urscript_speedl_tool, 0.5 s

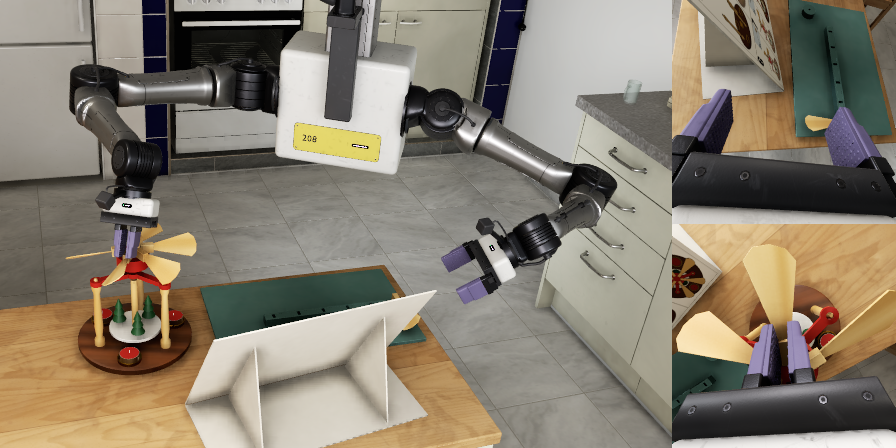R -324 864 1349, -5 88 -47, -99 0 11, 11. L 316 889 1378, -83 55 -12, -17 -4 98, 94. Base. Camera 1101, 4 50 87, 100 -9 0

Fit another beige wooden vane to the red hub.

speedl(in_tool([-0.004, -0.026, -0.001, 0.36, 0.00, -0.64]), a=5) # right
rq_move(239) # right
speedl(in_tool([0.000, 0.000, 0.000, 0.00, 0.00, 0.00]), a=5) # left
rq_move(0) # left
set_base([0.000, 0.000, 0.000])
